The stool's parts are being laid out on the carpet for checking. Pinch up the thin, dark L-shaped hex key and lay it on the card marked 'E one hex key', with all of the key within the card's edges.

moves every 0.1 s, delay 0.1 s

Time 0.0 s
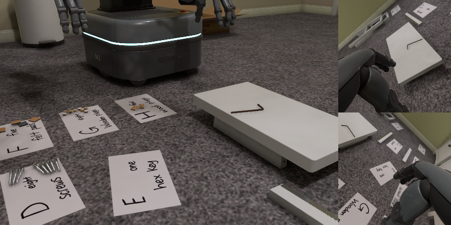C524 R438529452500600500559501420096t517487622i529606624m506607625r482607621e363461535 L533533502500600499441501580096t517513622i529394623m506393625r482393621e521520605

hold
Le514500499
Le535499498
Le548496496
Le552493494
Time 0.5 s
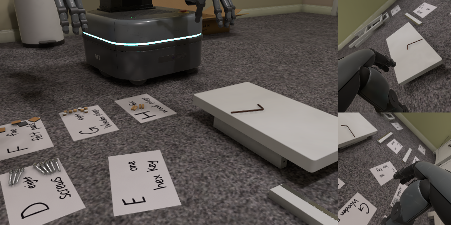C524 R438529452500600500559501420096t517487622i529606624m506607625r482607621e363461535 L533533502500600499441501580096t517513622i529394623m506393625r482393621e528520605

Le551489492
Le549485490
Le547481489
L501499500e544477487
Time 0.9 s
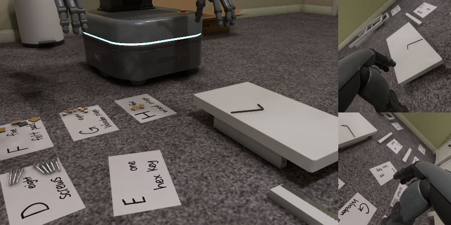C524 R438529452500600500559501420096t517487622i529606624m506607625r482607621e363462535 L532534502500600499441501580096t517513622i529394623m506393625r482393621e550516602

Le532481490
L501500500
hold
hold
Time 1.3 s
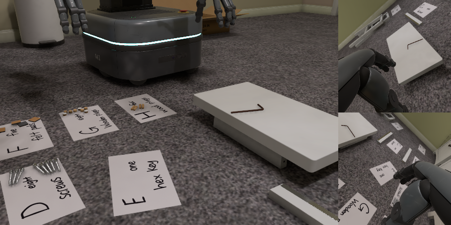C524 R438529452500600500559501420096t517487622i529606624m506607625r482607621e363461535 L533534502500600499441501581096t517513622i529394623m506393625r482393621e563509598

hold
R500501500 L500501500
R500507500e500507500 L500507500e501507499
R500515500e500516500 L500515500e502515499
R500521500e500521500 L500521500e501521499
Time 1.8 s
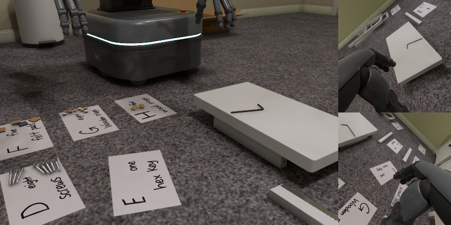C524 R438531452500600500559501420096t517487622i529606624m506607625r482607621e363463535 L533536502500600499441500581096t517513622i529394623m506393625r482393621e563510598

R500519500e500520500 L500519500e500521499
R500514500e500515500 L500514500e500515499
hold
hold
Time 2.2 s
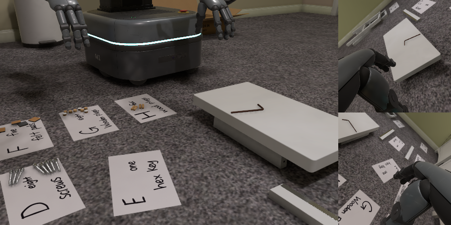C524 R438538452500600501559501420096t517487622i529606624m506607625r482607621e363471535 L533543502500600499441500581096t517513622i529394623m506393625r482393621e563518598

hold
L500501500
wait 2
Rm500492500r500498500
Rm500470495r502475501
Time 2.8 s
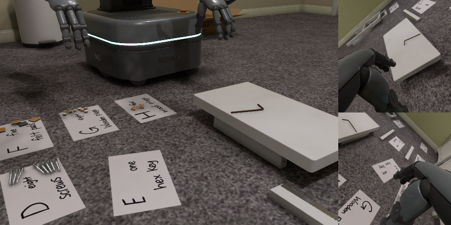C524 R438538452500600500559501420096t517487622i529606624m506607625r482607621e363471535 L533543502500600499441501581096t517513622i529394623m506393625r482393621e563518598

Rm500447475r505446485
Ri500499500m500448455r504441460
Rm500469458r502461447
Rm500490475r501486465
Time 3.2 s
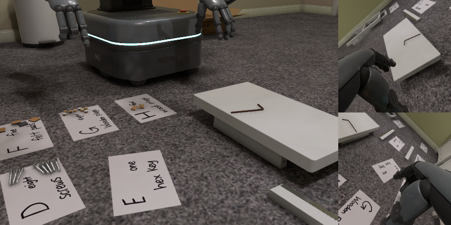C524 R438538452500600500559501420073t517487622i529605624m506548591r487546595e363471535 L533543502500600499441500581096t517513622i529394623m506393625r482393621e563518598

hold
Rr500500495
R502501500t500503501i499492501m500500499r500501496 L501499501
R508502498500501500500t500508502i499486502 L504495503
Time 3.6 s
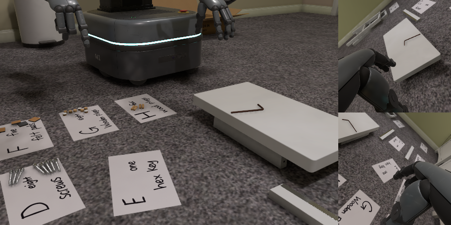C524 R438538452500600500559501420070t517487622i529605624m506544576r487540569e363471535 L533543502500600499441500581096t517513622i529394623m506393625r482393621e563518598

R517503496500502500500t500512502i499484498 L509489506
R528506494500503500500t500511501i499487493 L514483510
R537508492500505500500t500510497i499489486 L517480512
R544509491500506500500t500510492i499490487 L514483510
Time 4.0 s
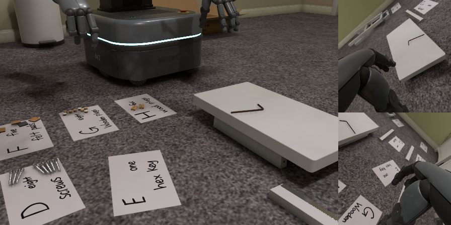C524 R447540450500600501556501417048t517500624i527584620m506544575r487541567e365475529 L537537505500600499441501581096t517513622i529394623m506393625r482393621e565517600

R547510490500506500500t500511487i499490492 L510488507
R547510490499506499500t500511486i499489497 L505494504
R547510489499506499500t500510491i499490499
R548510490500505499500t500510496i499489500
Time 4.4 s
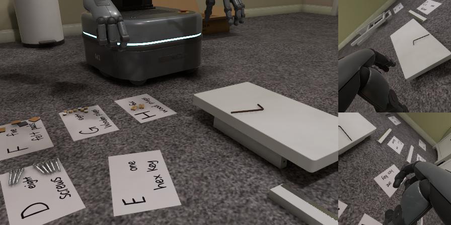C524 R467545446500600500548500412026t517514610i526571609m506544575r487541567e375488515 L541533508500600499441501581096t517513622i529394623m506393625r482393621e568516603

R548510490500505500500t500510499i499495500
R549509490500506500500t500511500i499495500
R548509490499506499500t500508500
R548510490499506499500t500501500i500498499
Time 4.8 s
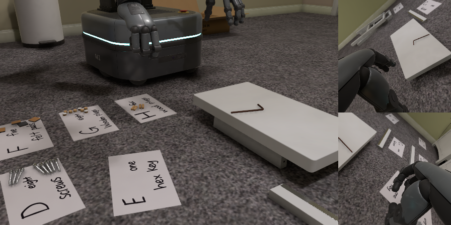C524 R488549442499600501541501409010t517527608i525563609m506544575r487541567e393501504 L541533508500600499441501581096t517513622i529394623m506393625r482393621e568516603

R547511490500506500500t501501498i500493497m500500498r500500498
R547510489500506500500t500498500i500500499m500500499r500499500
R547510489499506499500t500502500i500501501m500500501
R548510490499505499500t501508497i500496498m500500499r500500499
